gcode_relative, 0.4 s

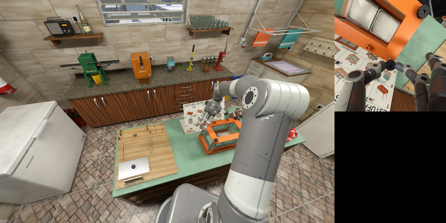R 644 75 276, -2 1 -100, -88 47 2, 19, tips 0 -21 175, 30 94 177, 0 21 178, -30 95 176. Base. Camera 16 184 935, 66 24 -72, 34 -94 0

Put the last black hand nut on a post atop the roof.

G91 G1 X-0.2 Y0.9 Z-19.5 A0.0 B0.0 C0.0 S4.1
M100 (middle) 0.0 -0.8 -0.9
